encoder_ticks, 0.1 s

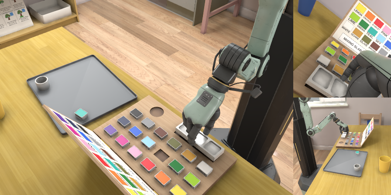R joints -25 -6 136 -9 -93 11, 451 163 924, 0 0 -100, 98 19 0, 27, tips 20 24 149, 20 86 150, 8 54 76, -14 52 67. Torso joints 662. Base. Camera 865 564 1607, -36 -64 -68, -87 49 0
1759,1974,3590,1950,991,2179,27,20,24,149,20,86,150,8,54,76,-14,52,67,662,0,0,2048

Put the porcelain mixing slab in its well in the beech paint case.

1760,1975,3589,1951,990,2174,12,20,38,146,22,70,147,8,54,76,-14,52,67,663,0,0,2048
